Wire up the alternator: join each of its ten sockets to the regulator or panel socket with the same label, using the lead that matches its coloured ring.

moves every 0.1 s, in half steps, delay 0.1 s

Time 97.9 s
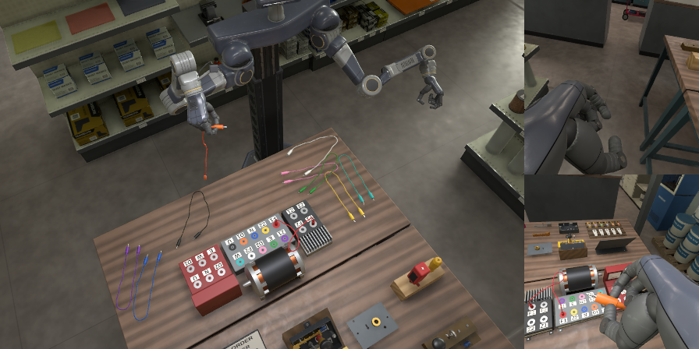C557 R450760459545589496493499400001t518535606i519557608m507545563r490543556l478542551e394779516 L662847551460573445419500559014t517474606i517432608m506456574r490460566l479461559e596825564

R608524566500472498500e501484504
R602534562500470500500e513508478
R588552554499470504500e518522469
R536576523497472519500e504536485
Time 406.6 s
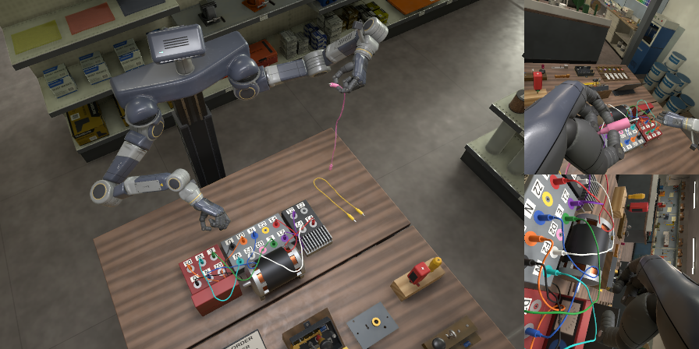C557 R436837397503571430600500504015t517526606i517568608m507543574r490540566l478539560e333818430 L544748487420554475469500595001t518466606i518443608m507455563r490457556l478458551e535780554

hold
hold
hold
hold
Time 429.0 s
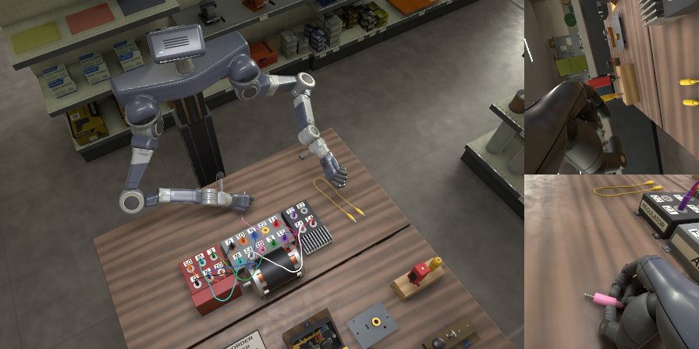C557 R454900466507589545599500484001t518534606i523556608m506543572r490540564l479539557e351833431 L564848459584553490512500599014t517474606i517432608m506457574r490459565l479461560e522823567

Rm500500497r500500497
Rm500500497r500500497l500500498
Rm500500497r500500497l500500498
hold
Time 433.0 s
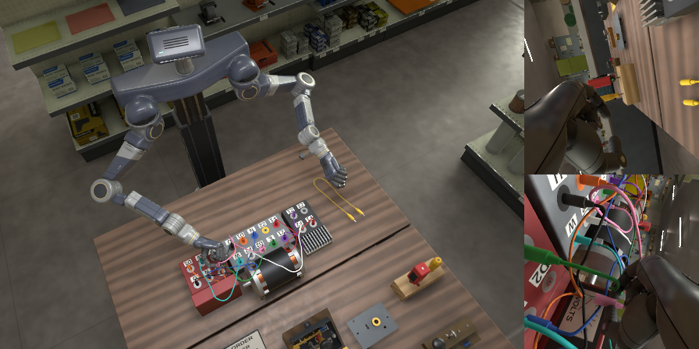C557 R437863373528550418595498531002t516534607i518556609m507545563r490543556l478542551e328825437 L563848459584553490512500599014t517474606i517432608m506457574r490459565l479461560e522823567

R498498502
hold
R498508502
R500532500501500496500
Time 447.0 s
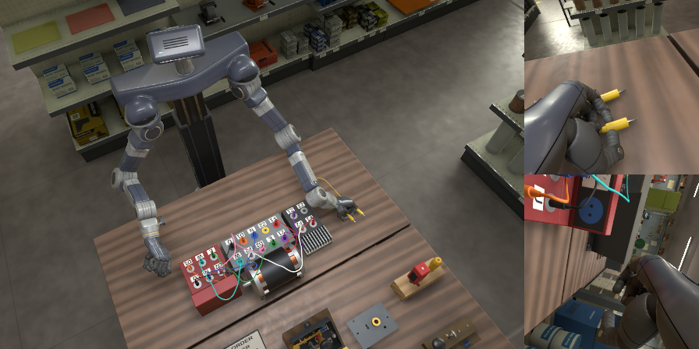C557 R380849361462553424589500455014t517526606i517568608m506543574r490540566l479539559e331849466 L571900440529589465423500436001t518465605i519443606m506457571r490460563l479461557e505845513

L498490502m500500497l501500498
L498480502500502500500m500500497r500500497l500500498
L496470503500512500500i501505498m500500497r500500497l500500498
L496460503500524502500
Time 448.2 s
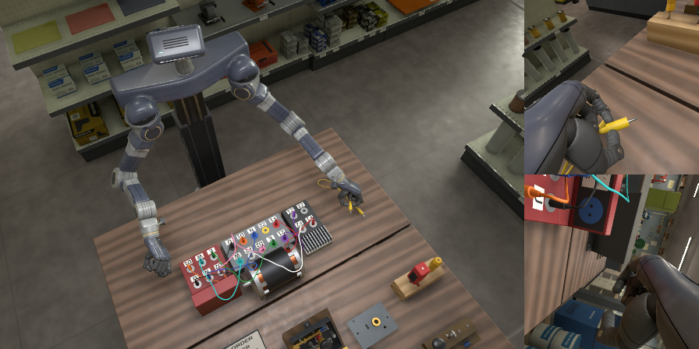C557 R380848361462553424589500455014t517526606i517568608m506543574r490540566l479539559e331849466 L568871440494592461401499513002t518466606i519442607m507455563r490458556l478458551e512845533

L496436501506558497500e540462515
L494436499508558497500
L490436499508556497500t501494497i501506497r500499500
L488436500507556495500t501496498i501505498
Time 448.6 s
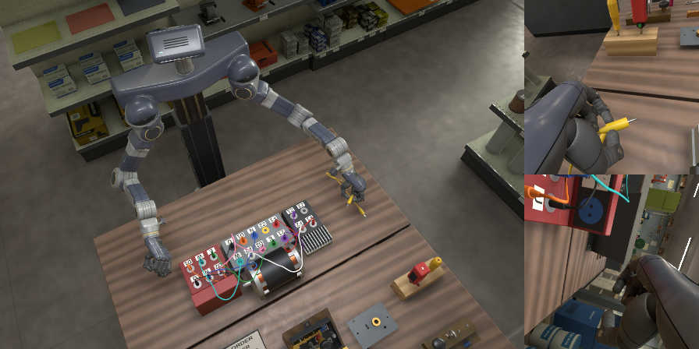C557 R380848361462553424589500455014t517526606i517568608m506543574r490540566l479539559e331849466 L566857440482594472415499553002t518466606i519442607m507455563r490457556l478458551e521836536

L482438499507556493500
L475440497507556493500
L467446499507556491500
L459450498506556487500e523460491
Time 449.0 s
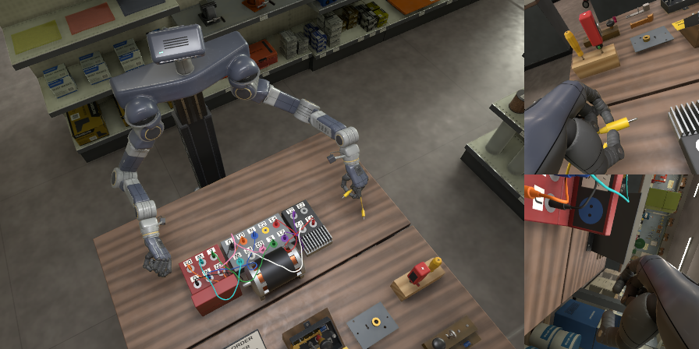C557 R380848361462553424589500455014t517526606i517568608m506543574r490540566l479539559e331849466 L560843440479597487449500586002t518466606i519442608m507455563r490457556l478458551e527827534

L449458499506556485500
L443466500504556485500t500495497
L437478499504554483500t500496498
L435486499501552480500
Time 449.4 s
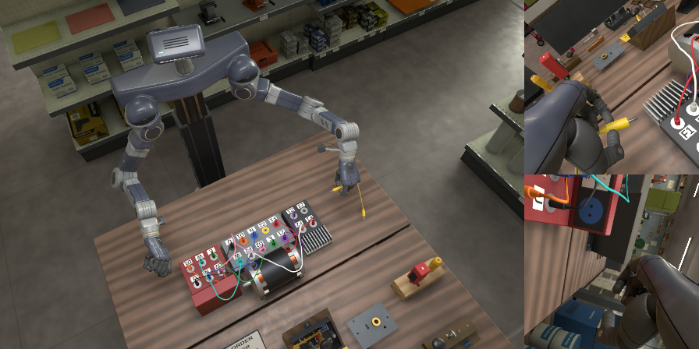C557 R380848361462553424589500455014t517526606i517568608m506543574r490540566l479539559e331849466 L550837440487599497483501599002t518466606i519442608m507455563r490457556l478458551e529822532

L434492501499552478500
L434496503499552478500
L434500503495550477500e499504504
L432506503492550475500
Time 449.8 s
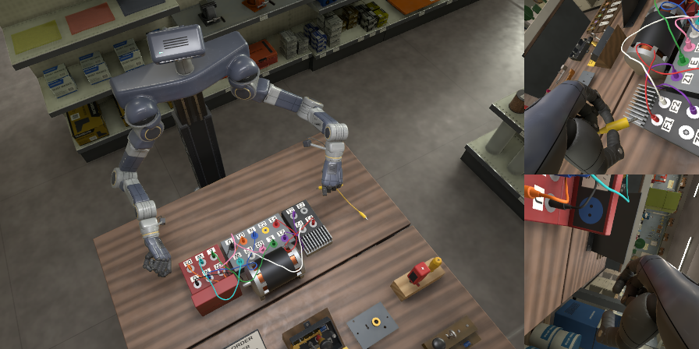C557 R380848361462553424589500455014t517526606i517568608m506543574r490540566l479539559e331849466 L536836440504600497522502597002t518466606i519442608m507455563r490457556l478458551e529823532

L436516505488548473500t501495498
L442526504486546472500t501496498
L452540505482544470500
L464552505477542469500
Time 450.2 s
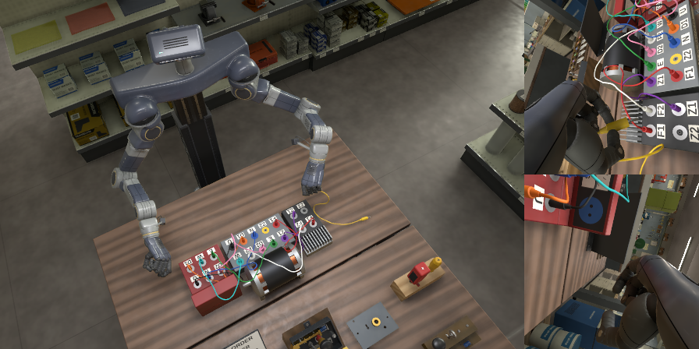C557 R380848361462553424589500455014t517526606i517568608m506543574r490540566l479539559e331849466 L524842440522596482555503583002t518466606i519442608m507455563r490457556l478458551e525831536

L479558507473538469500
L491562507470536470500e444558548
L495566507466534470500e432560550
L497568506463530469500
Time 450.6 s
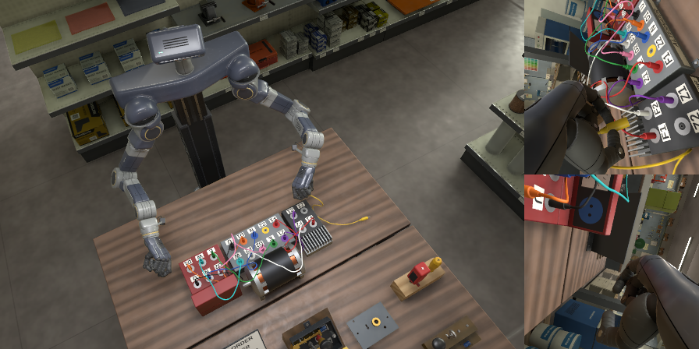C557 R380848361462553424589500455014t517526606i517568608m506543574r490540566l479539559e331849466 L522855440534582454577505564002t519466606i519442608m507455563r490457556l478458551e512844547

L499568506459526469500
L501566506458522472500
L501556506464514477500
L501546504473508482500
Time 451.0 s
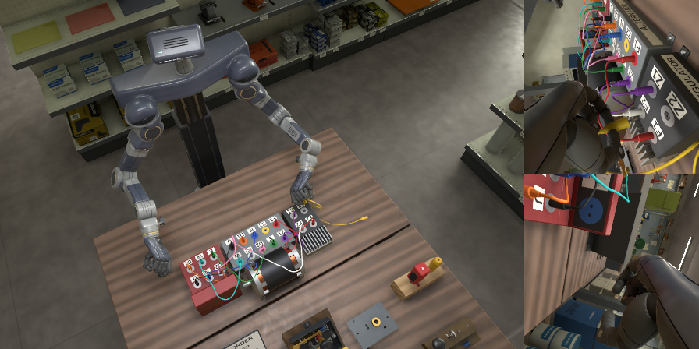C557 R380848361462553424589500455014t517526606i517568608m506543574r490540566l479539559e331849466 L522870440539554426587505550002t519466606i519442608m507455563r490457556l478458551e490857553

L500534502486504490500
L500524500
L500512502
hold
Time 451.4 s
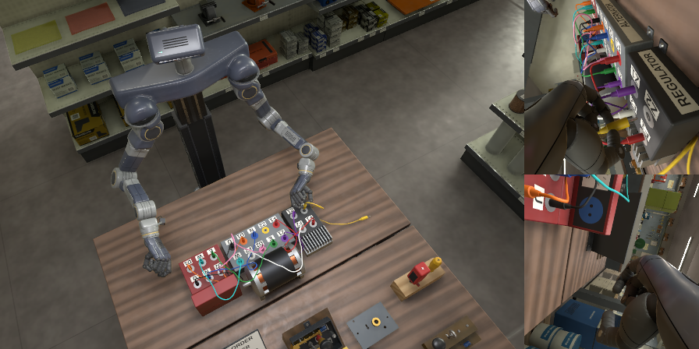C557 R380849361462553424589500455014t517526606i517568608m506543574r490540566l479539559e331849466 L522874440540550423587505548002t519466606i519442608m507455563r490457556l478458551e484859552

hold
L498498502
L498500502t500495498i501506497
L498506502499502496500t500492496i501508495
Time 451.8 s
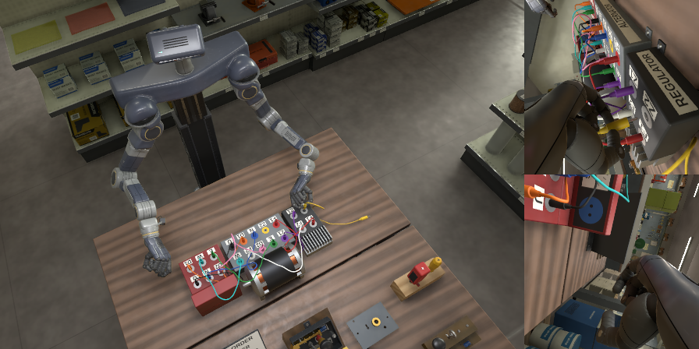C557 R380848361462553424589500455014t517526606i517568608m506543574r490540566l479539559e331849466 L522874440540550423587504548002t518466606i519443608m507455563r490457556l478458551e484859552

L500514502501502494500
L500516502501500496500t501490496i502509496
L498512502
L501510504
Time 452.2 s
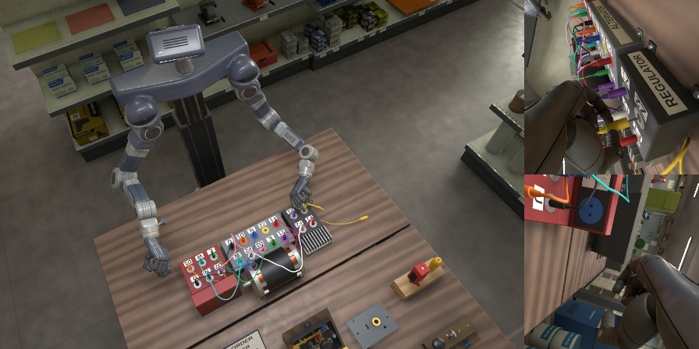C557 R380848361462553424589500455014t517526606i517568608m506543574r490540566l479539559e331849466 L522877440541550423588501548001t518465606i520443608m507455563r490457556l478458551e483860552

L501512504
L503514504t501490495i500511494e503498504
L503514504t502488494i501513493
L505512503t503486492i503514491
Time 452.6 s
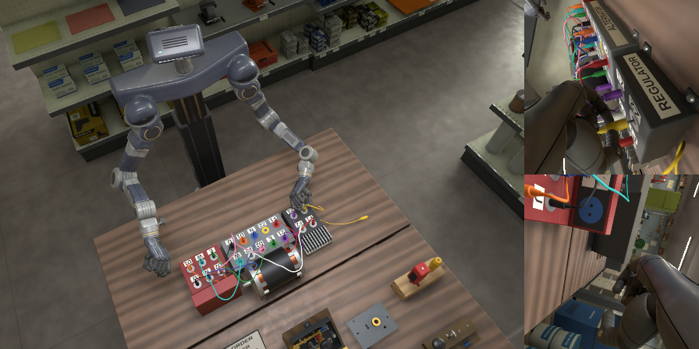C557 R379848361462553424589500455014t517526606i517568608m506543574r490540566l479539559e331849466 L522879440541550423588502548001t517465606i518443608m507455563r490457556l478458551e482860552

Lt503484491i503516490
Lt503482490i504517489
Lt503481488i504519487
hold
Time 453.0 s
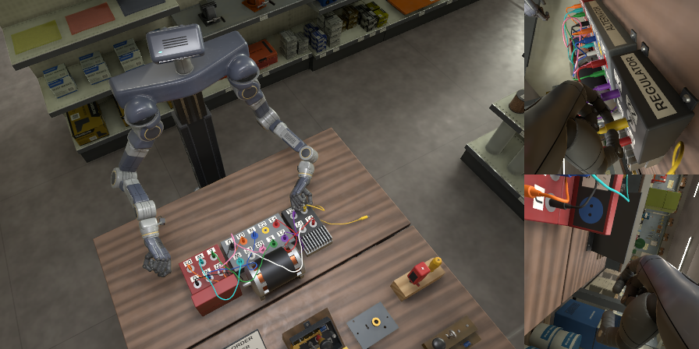C557 R379849361462553424589500455014t517526606i517568608m506543574r490540566l479539559e331849466 L522879440541550423588502548001t517465606i518443608m507455563r490457556l478458551e483860552

Lt503486493i503514492
L499504504t501496498i501505498
Lt500501500i500499500
L499500504t500503500i500498500
L500494502t500504501i499497500
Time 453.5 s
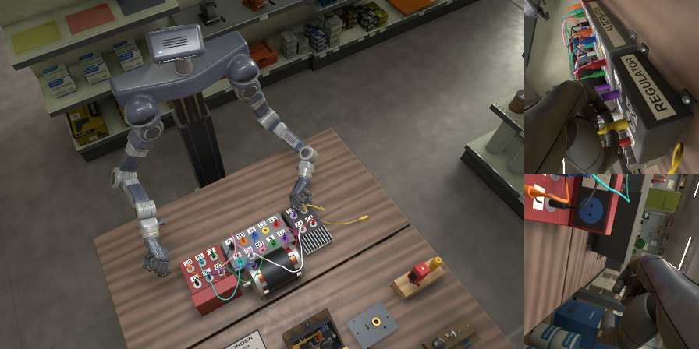C557 R379849361462553424589500455014t517526606i517568608m506543574r490540566l479539559e331849466 L522880440541550423588502548002t517466606i518441608m507455563r490457556l478458551e482860552

L500478502502500498500t500505501i499495499m500500501
L499468504t500504500m500501505r500500503l500501501
L499478504t501501500m500502507r500502506l501502505
Lm500502508r500501504l500502504
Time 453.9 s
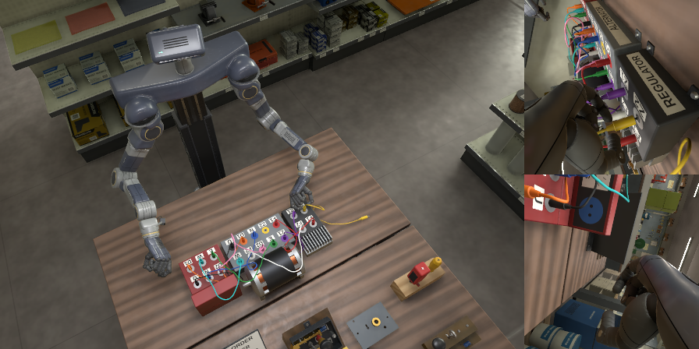C557 R380848361462553424589500455014t517526606i517568608m506543574r490540566l479539559e331849466 L522875441541550424588500548010t517471606i518436607m507456567r490458559l478459553e483859553

Lt500499500m500500506r500502505l501502504
Lr500502504l501502503
Lt500495500i501504501m500499503r500501505l501500504
L500500500r500500503
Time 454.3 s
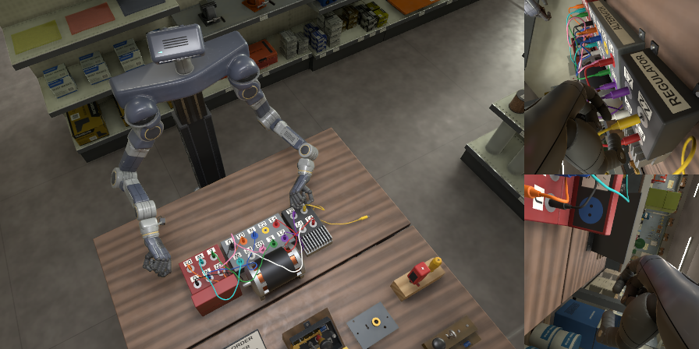C557 R380848361462553424589500455014t517526606i517568608m506543574r490540566l479539559e331849466 L522875441541550424588500548009t517470606i518436607m507457573r490460564l479462557e483859553

L500500498i500505500l500499502
Lt500498500i500505500
L500502502i501505500
Lt500499500i501505500
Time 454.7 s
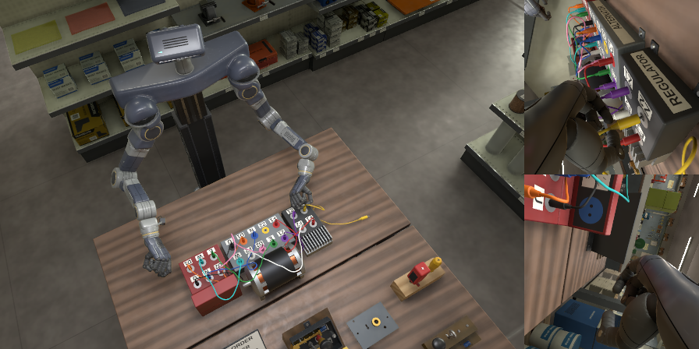C557 R380848361462553424589500455014t517526606i517568608m506543574r490540566l479539559e331849466 L522875440541550424588500548001t518465607i518442608m507456575r490460566l479461560e484859552

L500500502t500498500i501505500
Lt500497500i500505500
Lt500497497i500504497m500500499r500500499
Lt501488493i502512492m500500497r500500497l500500498
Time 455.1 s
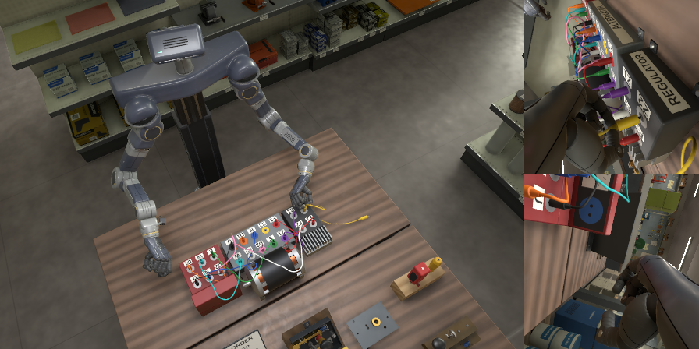C557 R380848361462553424589500455014t517526606i517568608m506543574r490540566l479539559e331849466 L522875440541550424588500548000t518464607i519446609m507456575r490460566l479461560e484859552

L500502502t502480487i504518486
Lt503479487i505519486m500500497r500500497l501500497
L499506504m500500497r500500497
L499510504m500500497r500500497l501499497
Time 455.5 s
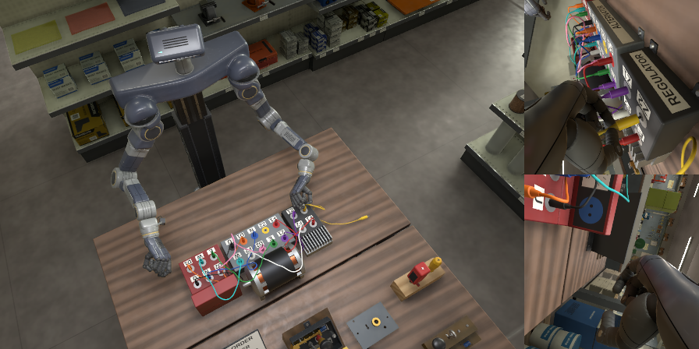C557 R379848361462553424589500455014t517526606i517568608m506543574r490540566l479539559e331849466 L522876440541550424588500548000t517462606i519447608m507456571r490460563l479461557e484859552

L501514504m500500497r500500497
L501518506m500500497r500500497l500500498
L503520506m500500497l500500498
L503524504m500500497r500499497l500500498
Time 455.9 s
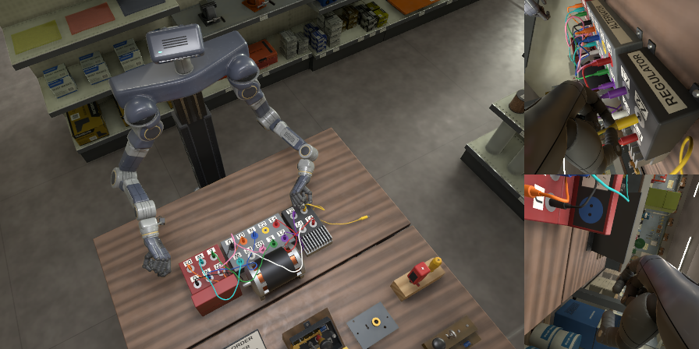C557 R379848361462553424589500455014t517526606i517568608m506543574r490540566l479539559e331849466 L522876441542549423588501548000t516462605i519446608m507456567r490460560l479460554e483859552

L505524503502500500500
L507526505i505520485m500500497l500499498
L507530507
Lt504481488m500499498r500499499
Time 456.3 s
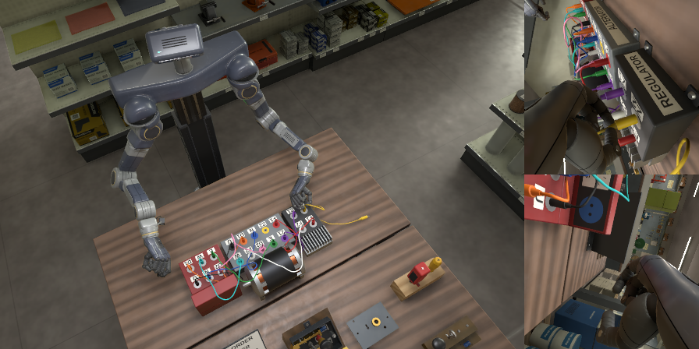C557 R379848361462553424589500455014t517526606i517568608m506543574r490540566l479539559e331849466 L522877441542549423588501548000t516462605i519446608m507456563r490459557l478459551e482859552

hold
hold
R511494509 L503510504r499499499l500499500
R516490516502502500500 L498492500t504482488
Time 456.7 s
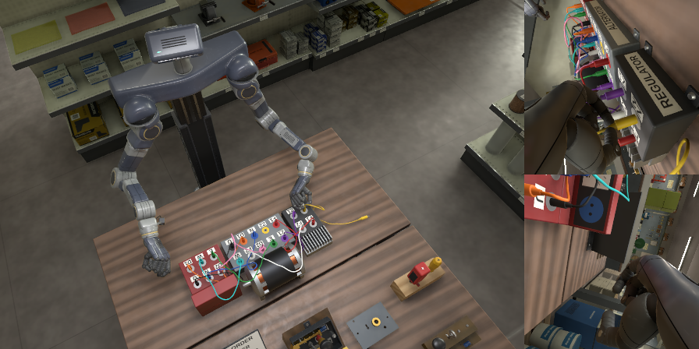C557 R379848361462553424589500455014t517526606i517568608m506543574r490540566l479539559e332849466 L522877441542550424588500548000t516462606i519446608m507455562r490458556l478459551e483860552

R521484523509502495500 L498488500t503488492i503513490m500501503r500500501l500500501e511498505
R523480531521502489500 L498488502t501500498i500498497m500501506r500501503l501501503
R523474535532506483500 L499488504t500509501i499487500m499501510r500502508l501503506
R523472537541510478500 L499488504t499511501i498485500r500501505l501502507
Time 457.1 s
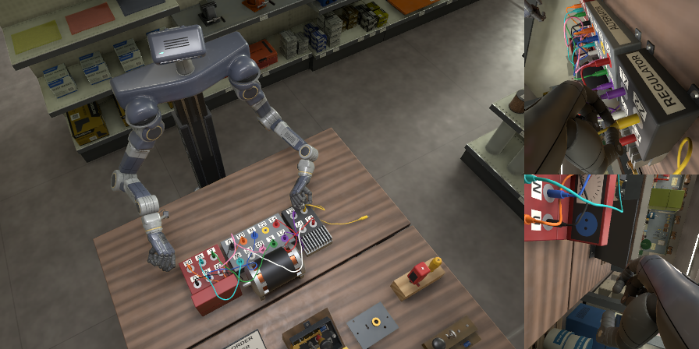C557 R385845367465566434588500453014t517526606i517568608m506543574r490540566l479539559e332847459 L522876440542550424588500548000t518464605i519443606m507456569r490459560l479460554e484859553

R527474537545512474500 L498492502t499512503
R529476536545516474500 L498490502t499505500i499496500m500500502r500500502
R531476536543520474500 L492478515m500500502r500500502l500500501
R529476536539522472500e516472455 L484460532i500501500r500500502
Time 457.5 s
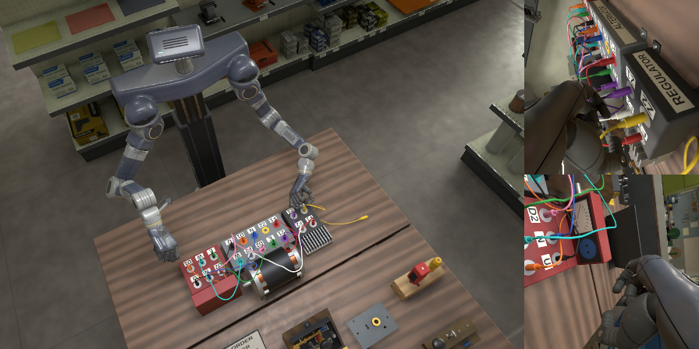C557 R392841376475590464582500443014t517526606i517568608m506543574r490540566l479539559e334840446 L522873442542550424588500548014t517474607i517432608m506457574r490459564l479461559e483859553

R527476537535526473500 L477434552r500500502e458508504
R523476537532532471500 L472414562e443514484
R526478539528536472500 L479404566e455514468
R528480539525540474500 L487406564e486508474
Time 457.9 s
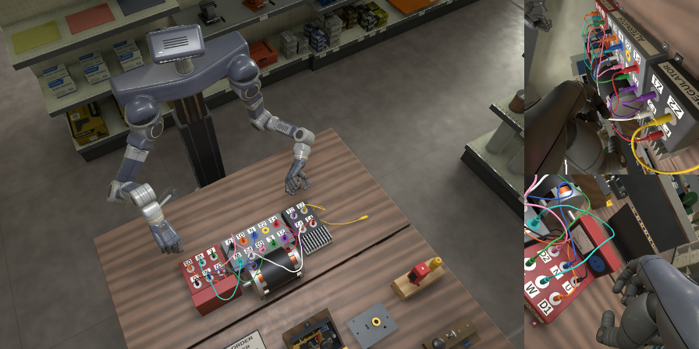C557 R398836385490599491567499425014t517526606i517568608m506543574r490540566l479539559e338837440 L517855454542550424588500548014t517474606i517432608m506457574r490459566l479461559e472862550

R530480538519544475500 L495424551e512500486
R530478540513546478500 L499444536e524496499
R528478541510550482500 L501470520
R528480541506550485500 L499490508
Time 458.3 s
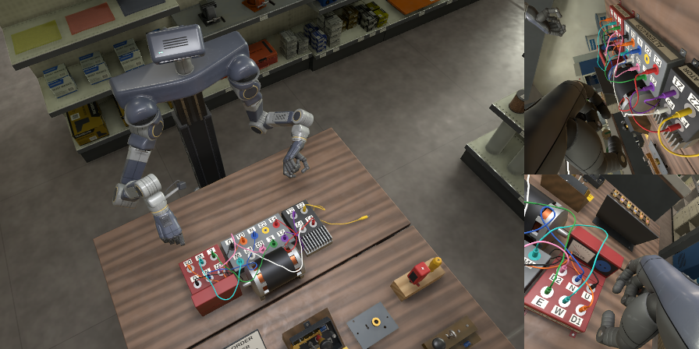C557 R405832394506600502537500407014t517526606i517568608m506543574r490540566l479539559e345838438 L516843462542550424588500548014t517474606i517432608m506457574r490459566l479461559e475862549

R526482539503540490500e523488479
R523484535501530494500e510474472
R518486528502516498500e503472475
R513490520e501478482
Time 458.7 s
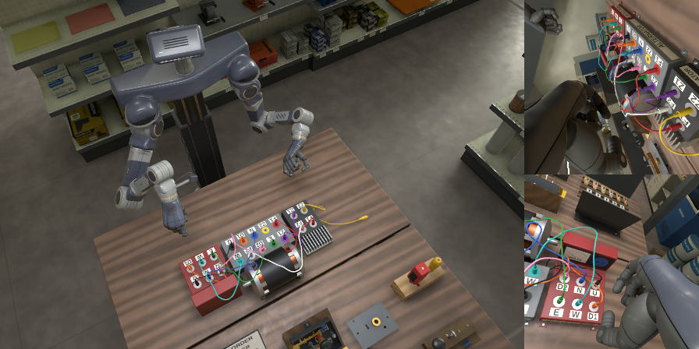C557 R411828401512599502515500401014t517526606i517568608m506543574r490540566l479539559e348834433 L516843462542550424588500548014t517474606i517432608m506457574r490459566l479461559e475862549

R506494511500500500500e501488490
hold
hold
hold
B500503503
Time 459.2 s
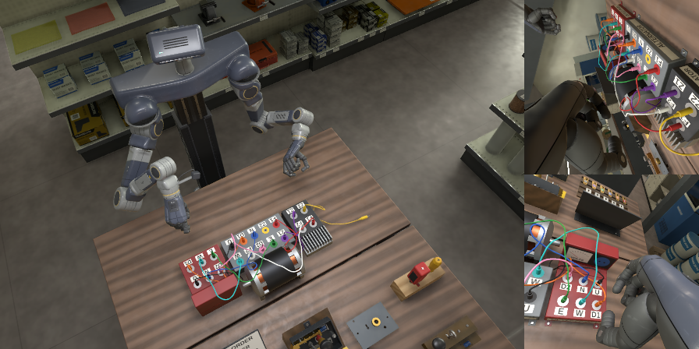C557 R412828402512599502515500401014t517526606i517568608m506543574r490540566l479539559e348833432 L516843462542550424588500548014t517474606i517432608m506457574r490459566l479461559e475862549

B500511511
B501523522
R509498507 B501535533
B500546542
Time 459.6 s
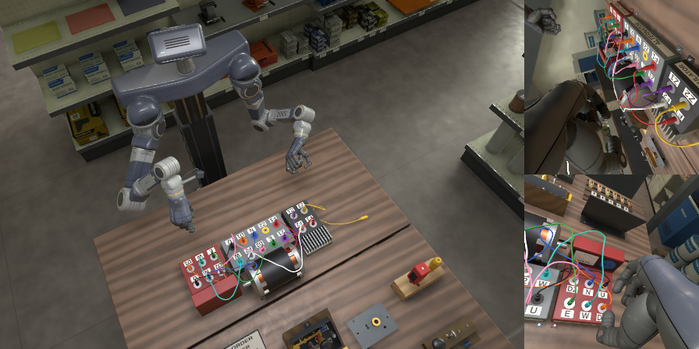C557 R422828404513599503519500402014t517526606i517568608m506543574r490540566l479539559e362833432 L524842469545550426585499552014t517474606i517432608m506457574r490459566l479461559e482862557

B499553549
B499558554
B499561558
B499562558
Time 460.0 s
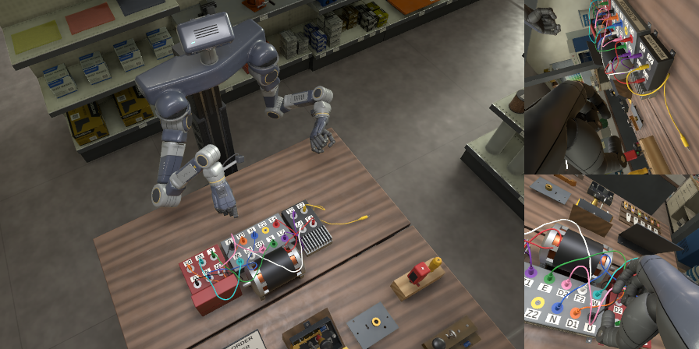C557 R464828421511599504534500406014t517526606i517568608m506543574r490540566l479539559e400833439 L554843501556550434576500565014t517474606i517432608m506457574r490459566l479461559e498862582

B499559556
B499554552
B500547545
B500538536
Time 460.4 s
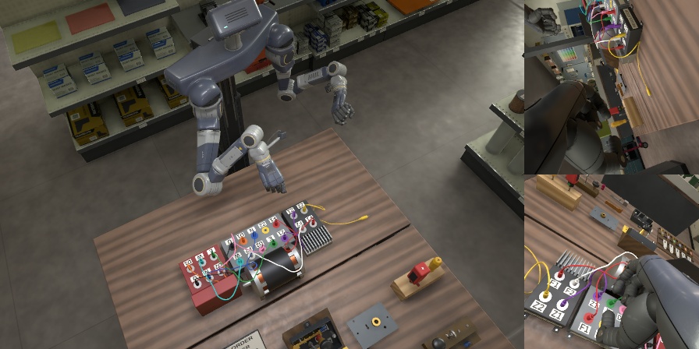C557 R503828446510599506549500413014t517526606i517568608m506543574r490540566l479539559e435833452 L579843539566550444565500576014t517474606i517432608m506457574r490459566l479461559e509862608

B500528526
B500516516
hold
hold
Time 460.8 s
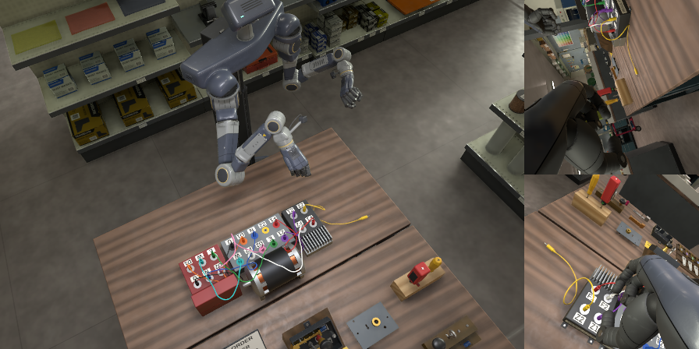C557 R518827458510599506555500417014t517526606i517568608m506543574r490540566l479539559e446833457 L587843556570550448559501580014t517474606i517432608m506457574r490459566l479461559e512862617

hold
hold
L503500508
hold
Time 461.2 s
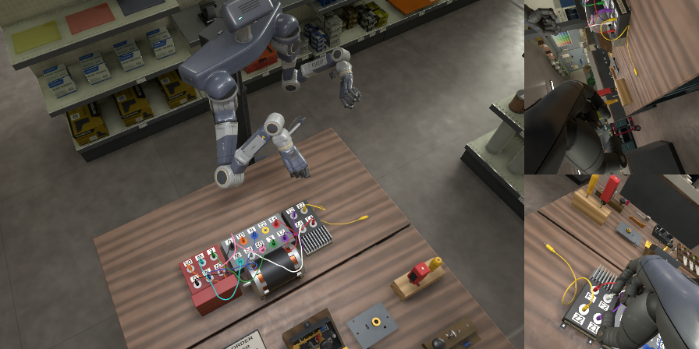C557 R516828456510599507555500416014t517526606i517568608m506543574r490540566l479539559e446833457 L586843554570550449559500580014t517474606i517432608m506457574r490459566l479461559e512862617

hold
hold
hold
R515508494t500501500i500499500e497492494
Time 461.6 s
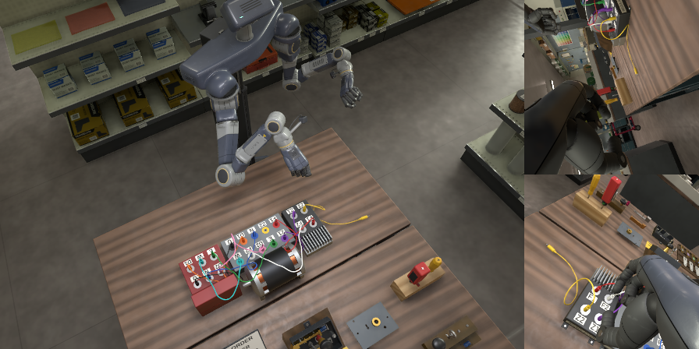C557 R517828457510599506555500417014t517526606i517568608m506543574r490540566l479539559e446833457 L586843555570550449559500580014t517474606i517432608m506457574r490459566l479461559e512862617

R537518489t501505498i501495498m500500498r500500499l500501499e498484488
R556530482500504500500t500502499i500498499m500501500r500500501l500501500e513490492
R573540476502508498500t500506498i501494498m500500498r500500498l500501498e531500502
R589546469501512496500t500498501i500501501m500500501r500500501l500500501e541502506
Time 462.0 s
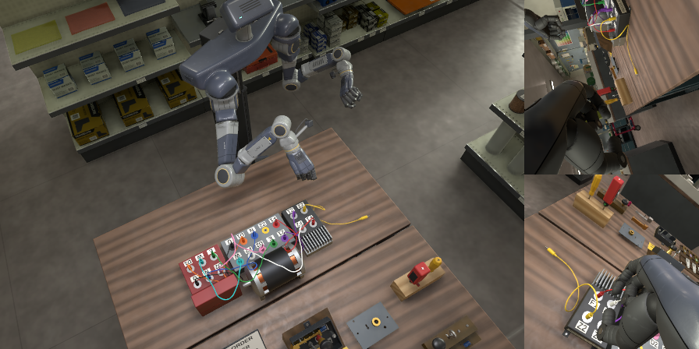C557 R526833453510599507553500415010t518529605i518565606m506543573r490540566l479539559e449831455 L586843555570550449559500580014t517474606i517432608m506457574r490459566l479461559e512862617

R596550466501516494500e550502509
R598552466503516492500
R600554464505514489500t500499501
R598554464504514487500
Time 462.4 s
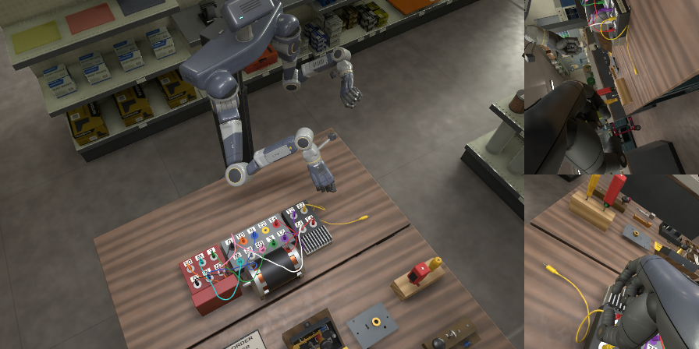C557 R547844445515599508544501410012t518528606i518566607m506543574r490540566l478539560e460831458 L586843555570550449559500580014t517474606i517432608m506457574r490459566l479461559e512862617

R596558466504514485500
R585572470504512483500
R571586474504508483500
R550602481506506483500
